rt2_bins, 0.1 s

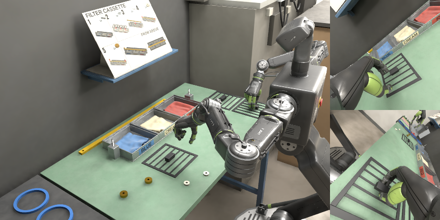R 279 -332 22, 1 0 -100, 12 99 0, 19, tips 15 31 124, 24 65 125, 6 64 125, -10 41 58, -22 41 53. L 380 296 140, 8 0 -100, -99 9 -8, 34, tips 15 -22 125, 24 -71 125, 7 -72 126, -10 -40 66, -22 -39 60. Base. Camera -173 1318 915, 47 -74 -48, -86 -51 -5

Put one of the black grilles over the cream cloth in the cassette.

0 128 128 129 128 128 128 244 128 128 128 128 128 128 128 128 128 128 129 127 128 128 127 128 128 128 128 128 128 164 128 128 128 128 128 128 128 128 128 128 128 128 128 128 128 128 128 128
